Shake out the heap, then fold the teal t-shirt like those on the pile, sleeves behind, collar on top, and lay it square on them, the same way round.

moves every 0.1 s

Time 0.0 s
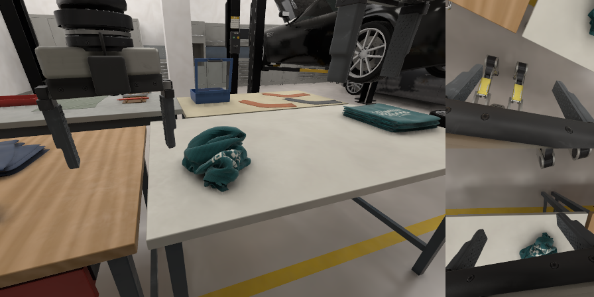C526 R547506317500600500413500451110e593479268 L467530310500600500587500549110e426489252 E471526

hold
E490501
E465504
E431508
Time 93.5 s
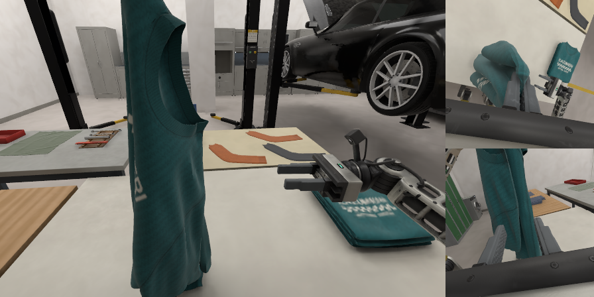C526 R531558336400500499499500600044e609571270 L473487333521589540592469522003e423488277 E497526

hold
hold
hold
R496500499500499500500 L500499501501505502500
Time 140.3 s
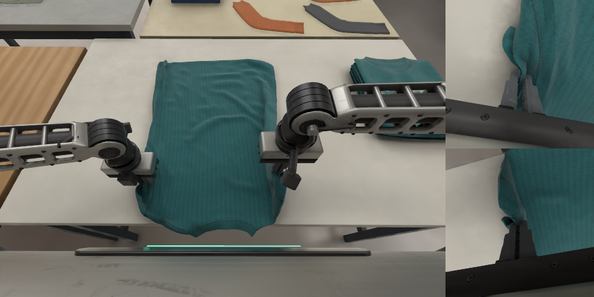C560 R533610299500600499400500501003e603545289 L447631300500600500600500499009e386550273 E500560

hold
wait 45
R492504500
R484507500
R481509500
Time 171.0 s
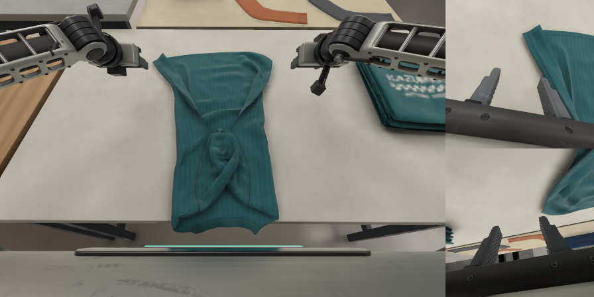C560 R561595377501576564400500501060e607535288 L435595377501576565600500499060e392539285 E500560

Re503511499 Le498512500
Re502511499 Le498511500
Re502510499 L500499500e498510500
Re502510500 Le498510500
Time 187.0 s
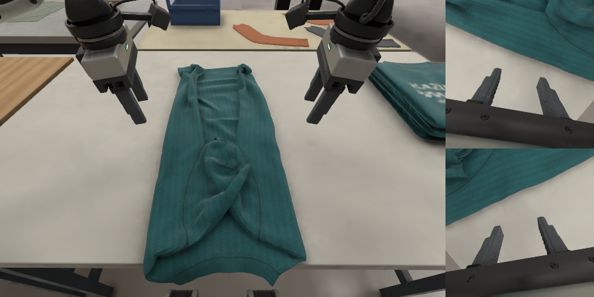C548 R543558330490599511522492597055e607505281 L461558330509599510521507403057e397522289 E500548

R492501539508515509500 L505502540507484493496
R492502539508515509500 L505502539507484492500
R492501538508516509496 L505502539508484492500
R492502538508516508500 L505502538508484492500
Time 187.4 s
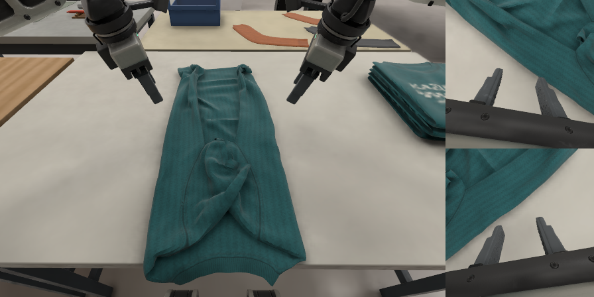C548 R539559346481595525545486588051e604507285 L464559348516596522545513412053e400524291 E500548

R492502537508515508497 L505503537507483492495
R492502536508515509500 L505503536507483492500
R493502537508516509500 L505503536507484493500e509502506
R493503536508516509500 L505503535507484493500
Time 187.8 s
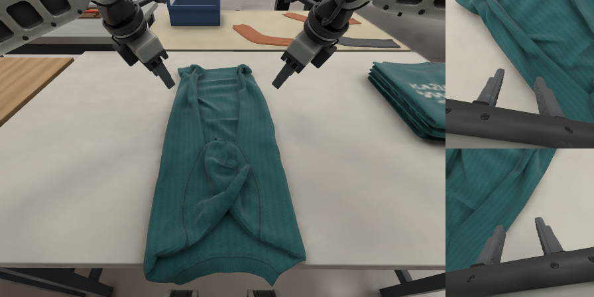C548 R536560363477589540566484573048e599510289 L466560363520591536567514427048e404526294 E500548

R493503535507515509496 L505503534507484493496
R494503535507515508500 L505504532507485492500
R494503534507514508500 L505503532507485493500
R493505533507512507500e482503511 L504505531506487494500
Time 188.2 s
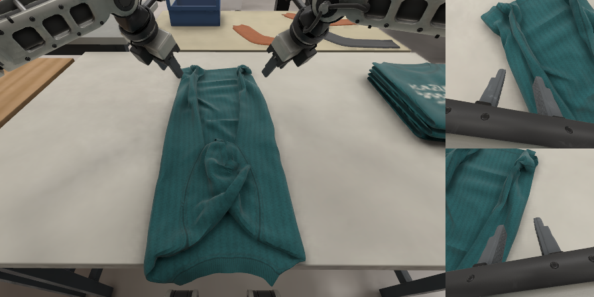C548 R533562378477581554583487555044e594513294 L468562378519585549583512446044e410529298 E500548

R493507533506511506500e480504511 L506506529505489495500
R493507532505511505500 L505508529504490495500
R493509531505510505497 L505509528505490495497
R492511531505510505500 L505512527505489495500e519505507
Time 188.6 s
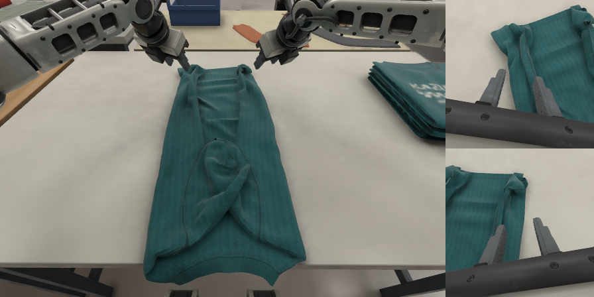C548 R530565392480575563591491540041e584516300 L470565390517580557592509461041e418531301 E500548

R491512530505510506500 L506513526504489495500e522505507
R491513529505510506500 L506513526505490495500e523507507
R491515528505510505500 L506514525505490495500e524508506
R491515528505510505500 L505515524504490495500e527507506
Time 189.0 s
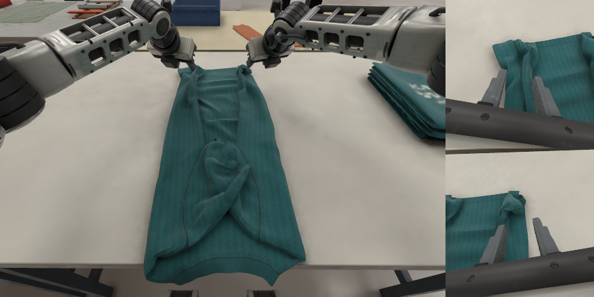C548 R526571404484569571597497525041e572522304 L472571402513575565597503476041e428534304 E500548

R492514526505509505500 L505514522504490496500
R495509516503506503500 L504509513503494498500
R498503506 L502502504
hold
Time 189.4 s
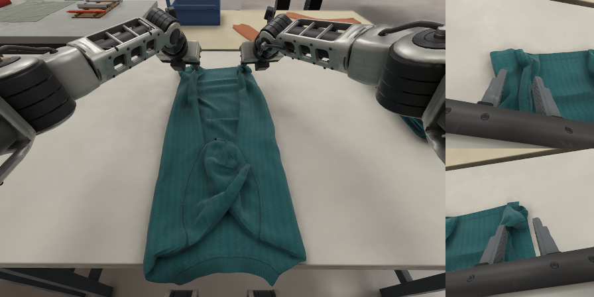C548 R524574412487565575599500517041e562528306 L474575408510572568599500485041e436535305 E500548

R500500500 L500500500
hold
hold
R499502504502500500497 L501502503500500500493
R499505507503500500495 L502504506500499499487
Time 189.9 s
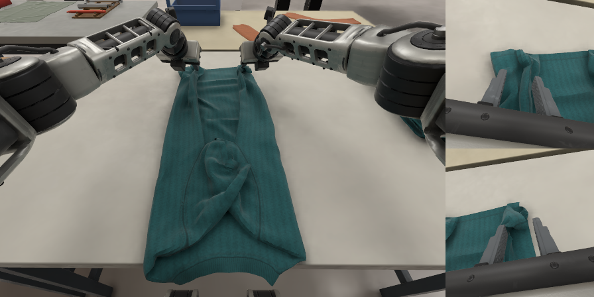C548 R524574412487564576599500516039e561528306 L474575408510572569599501485036e437536306 E500548

R498508507503499500500 L503506507
R498508505 L502507505
R499508504501500501500 L500507502
R499510503 L499508501
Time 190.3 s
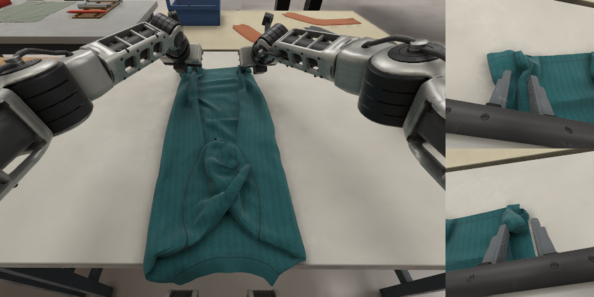C548 R523578415486562578599500517036e557532306 L474578410510572569599500486028e442536306 E500548

R500511502 L500509501
R500511501 L501509501
R500507501
L500502500
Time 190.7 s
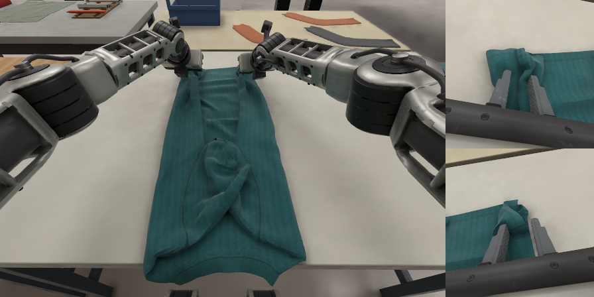C548 R523582415486561578599500517036e554535306 L474581411510572569599500486028e443538306 E500548

hold
hold
hold
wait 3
R499500500500500500488 L501500500500500500490
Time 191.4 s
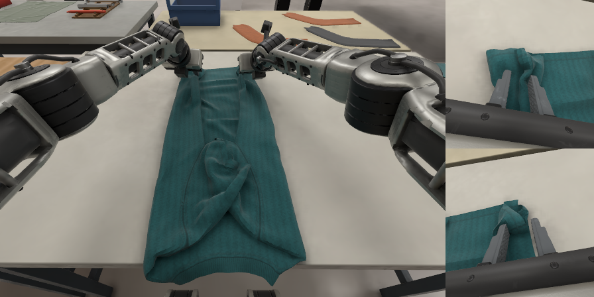C548 R523582416486561578599500517035e554535306 L474581411510572569599500486028e443538306 E500548

R498500500500500500476 L502500500500500500490
R496500500 L503501500500500500491
R496500500500500500494 L503500500500500500491
R496500500500500500494 L503500500500500500495
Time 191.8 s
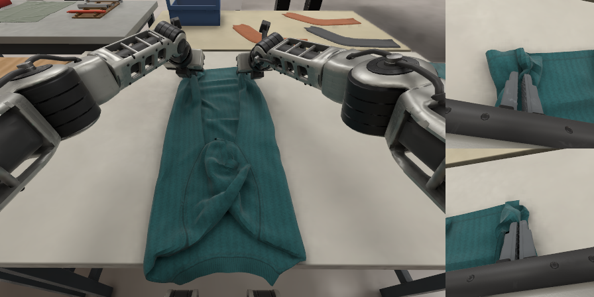C548 R522582416486561578599500517003e553535306 L476581411510572569599500486007e444538306 E500548

R497501500500500500495 L503500500
R498501500
hold
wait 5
R496494500501499500500 L501498500
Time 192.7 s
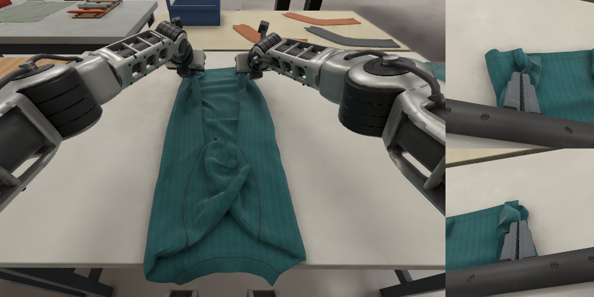C548 R521582415486561578599500517002e552536306 L476581411510572569599500486003e445538306 E500548

R492487500501497500500 L501495500
R491486500502497500500 L501493500
R490489499502497500500 L500493500
R489493499501496500500 L500494500500501500500
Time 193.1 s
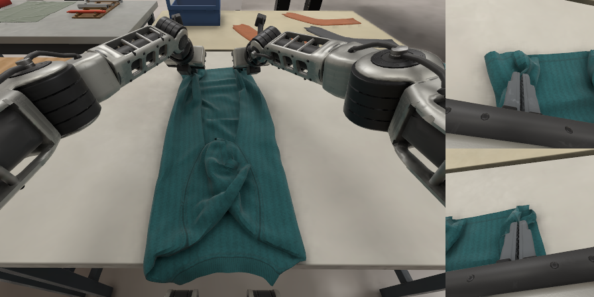C548 R517577415483559579598500521002e553533306 L477579411510572569599500486003e444537306 E500548

R489496499501496500500 L500495500
R488499499502497501500 L501496500
R487501499502497501500 L502496500
R487504499501497500500 L502497500
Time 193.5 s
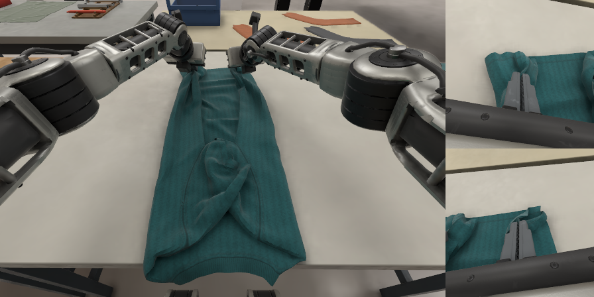C548 R512576415478557579596500526002e552533306 L477577410510572569599500485003e444536306 E500548

R486505499501497500500 L501498500
R485507499502497500500 L501498500
R486508499 L502498500
R491506499501499500500
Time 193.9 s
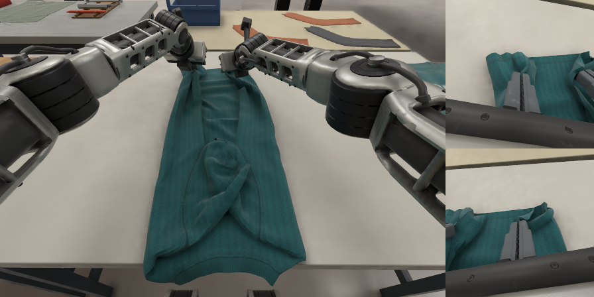C548 R506579414476556579595499530002e546536305 L478576410510572569599500485003e445535306 E500548

hold
hold
hold
hold
hold
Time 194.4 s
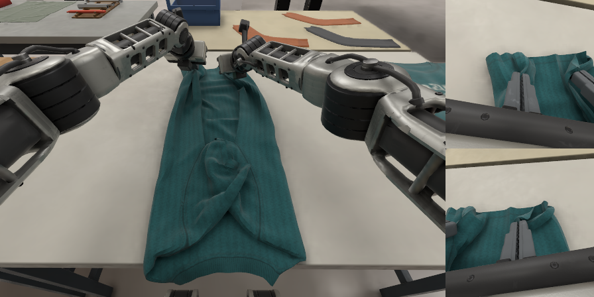C548 R505579414475556579595499530002e546537305 L478576410510572569599500485003e445535306 E500548

R500503500499500500500 L501502501
R500506500 L502503501
R500507501499500500500 L502504500
R501506501499501500500 L501504500
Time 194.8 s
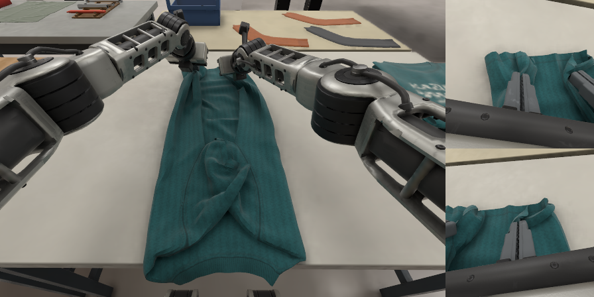C548 R505581415475557579595500530002e543538304 L478577411510572569599500485003e446536306 E500548

R501505500 L501504500
R502503500499501500500e490502497 L502504501
R503503500498501500500e489501497 L501503501
R504503500498502500500 L501503500501500500500
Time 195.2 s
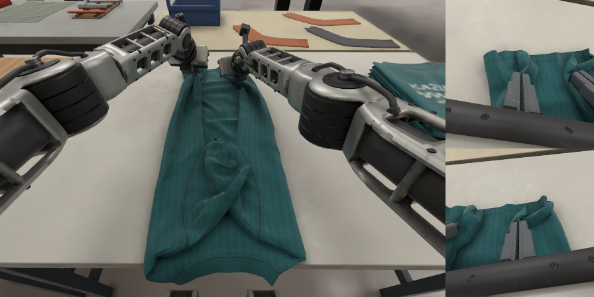C548 R506582415477558578596501528002e538539303 L479579411510572569599500485003e448536306 E500548

R505503500 L501503500
R506503500498502499500 L501503501
R507503500498502499500e503498500 L500503501
R507503500498502499500e504498500 L500504500
